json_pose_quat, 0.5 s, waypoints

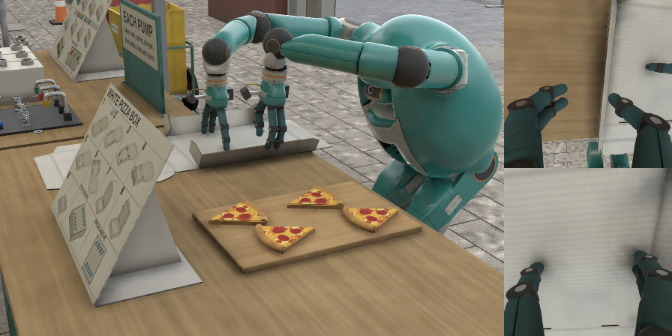R 636 -42 16, 1 0 -100, -5 -100 0, 126, tips 0 -75 145, 12 75 146, -12 75 146. L 598 183 81, 8 -10 -99, -4 -99 9, 60, tips 0 39 145, 12 -38 147, -12 -38 147. Base. Camera 1320 1634 647, -40 -84 -37, -90 43 0
{"right": {"position": [0.636, -0.042, 0.016], "rotation": [0.001, 1.000, -0.024, 0.007], "gripper": 0.126, "thumb": [0.000, -0.075, 0.145], "index": [0.012, 0.075, 0.146], "middle": [-0.012, 0.075, 0.146]}, "left": {"position": [0.598, 0.183, 0.081], "rotation": [0.047, 0.998, -0.017, 0.042], "gripper": 0.060, "thumb": [0.000, 0.039, 0.145], "index": [0.012, -0.038, 0.147], "middle": [-0.012, -0.038, 0.147]}, "base": [0.000, 0.000, 0.000]}

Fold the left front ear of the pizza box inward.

{"right": {"position": [0.636, -0.043, 0.006], "rotation": [-0.003, 1.000, -0.023, 0.004], "gripper": 0.118, "thumb": [0.000, -0.073, 0.146], "index": [0.012, 0.069, 0.148], "middle": [-0.012, 0.069, 0.149]}, "left": {"position": [0.480, 0.213, 0.070], "rotation": [0.096, 0.995, -0.015, 0.007]}}
